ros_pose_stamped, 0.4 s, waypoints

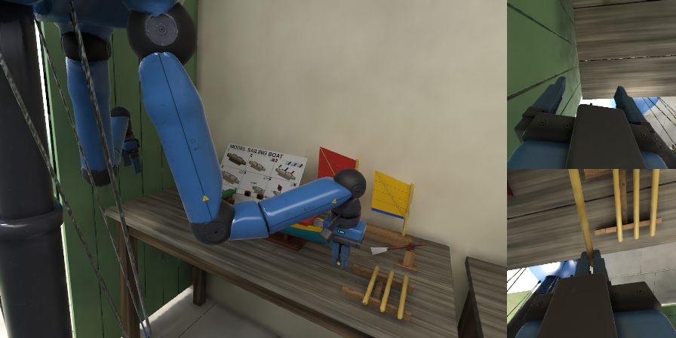R 476 -407 115, 18 4 -98, 25 -97 1, 11. L 304 501 173, 22 7 -97, 1 -100 -7, 94. Base. Camera -177 -715 529, 68 68 -26, 72 -69 7
right_pose: {position: {x: 0.4759, y: -0.4072, z: 0.1153}, orientation: {x: -0.988, y: -0.127, z: -0.091, w: 0.008}}
right_gripper: {position: 0.0108}
left_pose: {position: {x: 0.3039, y: 0.5008, z: 0.1730}, orientation: {x: -0.993, y: -0.003, z: -0.112, w: 0.035}}
left_gripper: {position: 0.0940}
base: {forward: 0.0000, left: 0.0000, turn_left: 0.000}

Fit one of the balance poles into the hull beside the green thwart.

right_pose: {position: {x: 0.4344, y: -0.3261, z: 0.1520}, orientation: {x: -0.988, y: -0.127, z: -0.089, w: 0.011}}
right_gripper: {position: 0.0000}
left_pose: {position: {x: 0.3037, y: 0.5008, z: 0.1730}, orientation: {x: -0.993, y: -0.003, z: -0.112, w: 0.035}}
